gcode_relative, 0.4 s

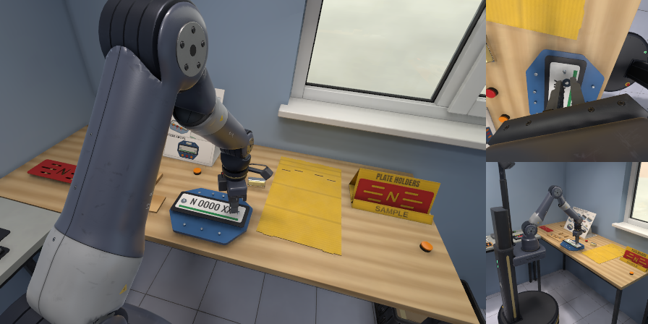R 501 -88 876, 0 0 -100, -91 -42 0, 16. Base. Camera 3 -216 1426, 78 17 -60, 25 -97 5

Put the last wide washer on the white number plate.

G91 G1 X0.5 Y-3.9 Z-1.7 A0.0 B0.0 C0.0 S0.0
